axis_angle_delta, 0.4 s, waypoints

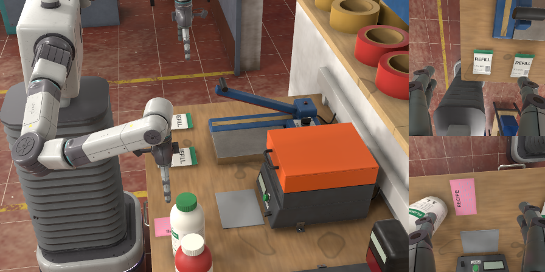R 364 -621 152, 3 1 -100, 2 100 1, 126, tips 0 -75 146, 12 74 147, -12 74 147. L 482 -87 310, 0 0 -100, 0 -100 0, 126, tips 0 75 145, 12 -74 147, -12 -74 147. Camera 344 -1782 1171, 9 80 -60, 99 -13 -2

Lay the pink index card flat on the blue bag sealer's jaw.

right position: -3.4 -2.7 -10.4; rotation: -0.21 0.82 0.54 1.9; thumb: 0.0 0.0 0.0; index: 0.0 0.0 0.0; middle: 0.0 0.0 0.0
left position: 0.0 0.0 0.1
